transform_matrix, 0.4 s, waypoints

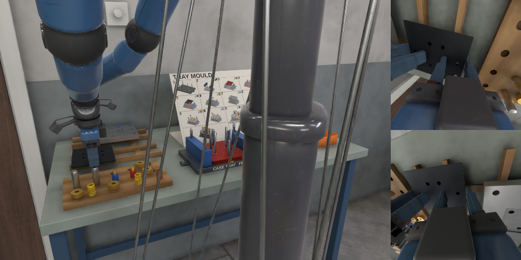R 521 -253 40, -17 18 -97, 66 -71 -25, 47. L 445 -171 40, 17 -18 -97, -66 71 -24, 46. Base. Camera -135 443 384, 34 -89 -31, -94 -35 -1
right matrix: 0.734 0.657 -0.171 0.521 0.679 -0.712 0.180 -0.253 -0.004 -0.248 -0.969 0.040; gripper: 0.047
left matrix: -0.736 -0.656 0.166 0.445 -0.677 0.714 -0.180 -0.171 -0.001 -0.245 -0.970 0.040; gripper: 0.046
base: 0.000 0.000 0.000

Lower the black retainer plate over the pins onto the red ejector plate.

right matrix: 0.741 0.649 -0.171 0.515 0.671 -0.719 0.181 -0.247 -0.006 -0.249 -0.969 0.040
left matrix: -0.729 -0.664 0.165 0.451 -0.684 0.707 -0.177 -0.177 0.001 -0.242 -0.970 0.040
